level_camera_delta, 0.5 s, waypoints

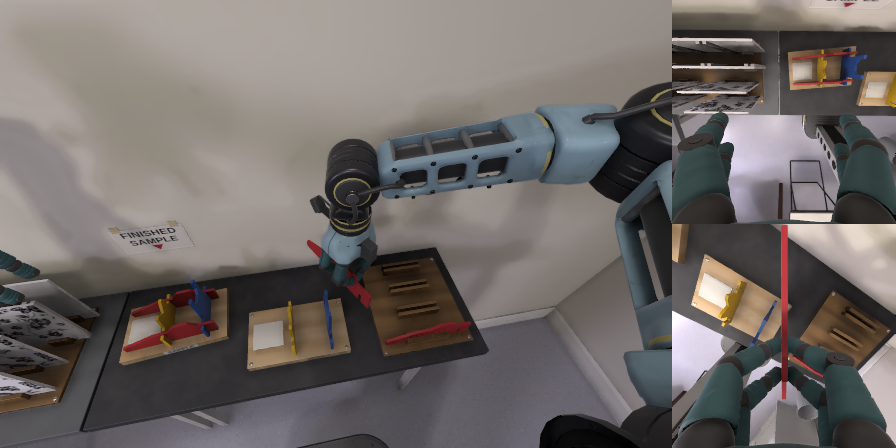R 21 437 276, 0 100 0, 76 0 65, 0, tips 19 -7 130, 19 8 130, -19 8 130, -19 -7 130. L -472 316 171, 0 100 0, 99 0 17, 112, tips 19 66 131, 19 -66 131, -19 -66 131, -19 66 131. Base. Head -10 48. Camera 632, 0 74 67, 100 0 0

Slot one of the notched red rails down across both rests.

R442498500500426500500t500525484i500462470m500462470r500535472 L500500500500500500500 B500500500
